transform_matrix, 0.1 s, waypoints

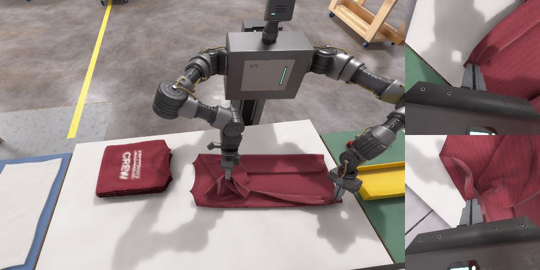R 506 -182 124, 35 0 -94, -91 23 -34, 2. L 575 302 51, 39 0 -92, -80 -49 -34, 4. Base. Camera 926 -268 956, -61 -3 -79, -1 100 -3
right matrix: -0.216 -0.912 0.350 0.506 -0.973 0.230 -0.001 -0.182 -0.080 -0.341 -0.937 0.124; gripper: 0.002
left matrix: 0.455 -0.801 0.390 0.575 -0.869 -0.495 -0.003 0.302 0.195 -0.337 -0.921 0.051; gripper: 0.004
base: 0.000 0.000 0.000

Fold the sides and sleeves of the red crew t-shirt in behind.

right matrix: -0.213 -0.898 0.386 0.473 -0.974 0.228 -0.005 -0.183 -0.084 -0.377 -0.923 0.091; gripper: 0.000
left matrix: 0.444 -0.781 0.439 0.565 -0.869 -0.494 -0.001 0.302 0.218 -0.381 -0.898 0.044; gripper: 0.000
base: 0.000 0.000 -0.001
